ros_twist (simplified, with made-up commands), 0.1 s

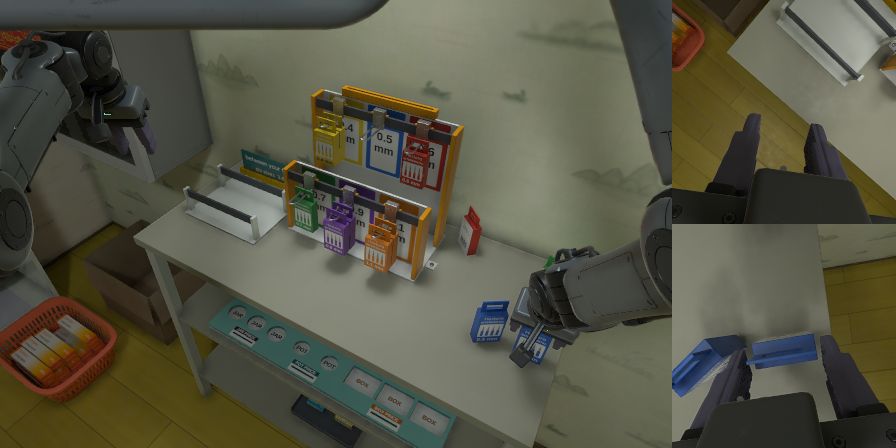R 140 -444 84, 36 -20 -91, -50 -87 -1, 62. L 366 271 322, 34 0 -94, 0 -100 0, 40. Base. Camera -356 -109 753, 76 2 -65, 2 -100 -1

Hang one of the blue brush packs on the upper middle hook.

right_twist: {linear: {x: 0.006, y: -0.001, z: -0.047}, angular: {x: 0.00, y: 0.00, z: 0.00}}
right_gripper: {position: 0.058}
left_twist: {linear: {x: 0.000, y: 0.000, z: 0.000}, angular: {x: 0.00, y: 0.00, z: 0.00}}
left_gripper: {position: 0.040}
cmd_vel: {linear: {x: 0.000, y: 0.000}, angular: {z: 0.00}}
